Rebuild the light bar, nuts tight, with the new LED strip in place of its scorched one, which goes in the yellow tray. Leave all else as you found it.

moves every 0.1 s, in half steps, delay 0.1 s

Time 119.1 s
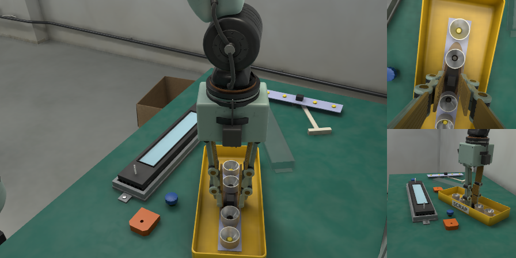C535 R514636385500600500600500491030e461446396

R501464504
R509442516500498500500
R519432532500494500500
R534438555499486502500
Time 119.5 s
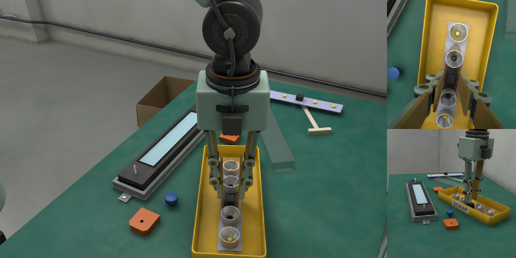C535 R515627388501600500600499492030e456439400

R545454573501480502500
R554476585501472502500
R553484587500468500500
R553494589502466499500
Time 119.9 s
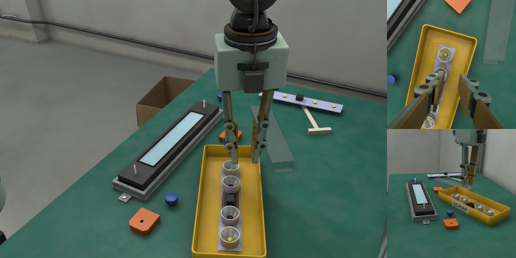C535 R525618404499600499600501509030e457438412

R553498587502464499500
R555500587501464498500
R553500589503464497500
R553500589503464497500
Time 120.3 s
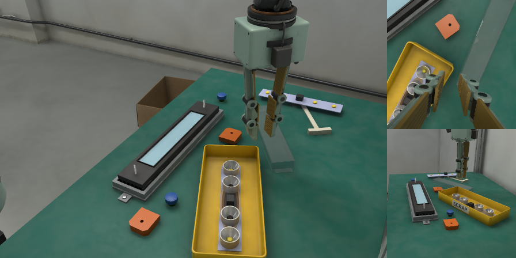C535 R537617423499600499594501535030e461443425

R553502589503466497500
R553502589501466498500
R555502589501466498500
R553500589504466499500
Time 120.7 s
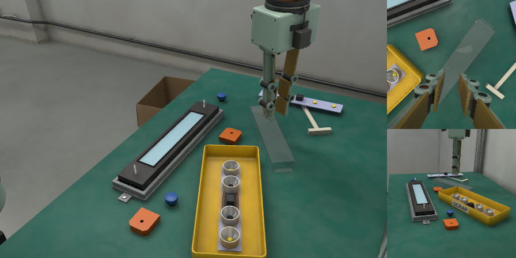C535 R548617442499600499581502559030e466450437

R553502587503464497500
R553502587503464497500
R553504589503466497500
R555510587503470497500
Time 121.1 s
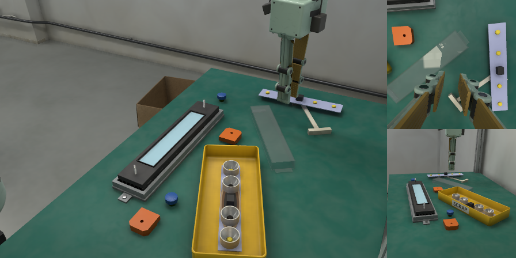C535 R560617462499600499562501578030e471460448

R552512585503476497500
R548518576503484497500
R538522562503490497500
R525522539
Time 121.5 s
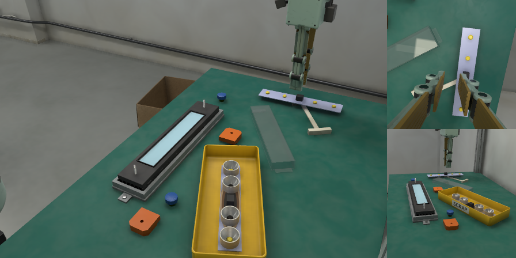C535 R571620479498600499548501587030e476473457

R514522519
R505514505
hold
hold
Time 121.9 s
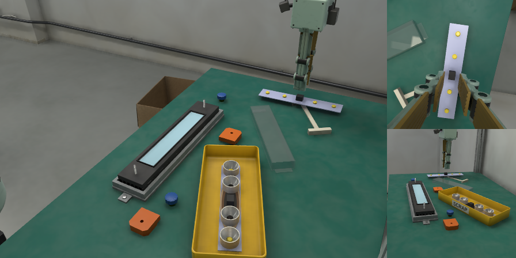C535 R573624483499600500547500588030e477476458

R500498500499500498500
hold
hold
R502524499502500499500
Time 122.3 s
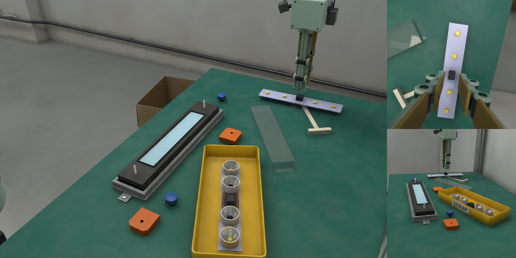C535 R573623483500600500547500588030e477475459

R500548500
R500554500
R500538500
R500518500
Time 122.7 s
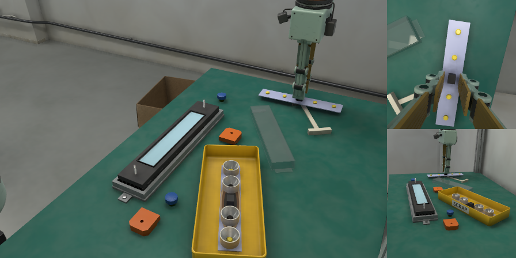C535 R573632483500600501547499588030e479481459

R502508499
hold
R500500500499500498480
hold
